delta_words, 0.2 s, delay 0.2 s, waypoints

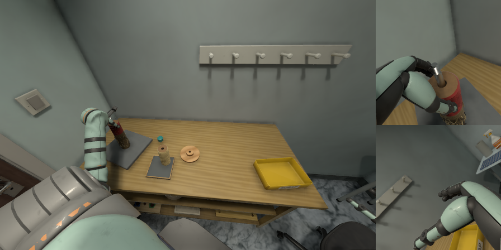R 456 369 117, -23 -11 97, 97 4 24, 81, tips 13 -10 103, 18 89 104, 3 90 105. L -427 460 522, 21 88 43, 90 0 -43, 58, tips 13 -5 105, 18 -73 106, 4 -78 105. Base. Head 33 40. Camera 677, -1 67 74, 100 2 0

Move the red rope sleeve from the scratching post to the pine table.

R right 0 tipaway 0 L right 2 down 7 away 4 tipaway 0 close 22t499495500i500504500m500512500 B500500500 E500500
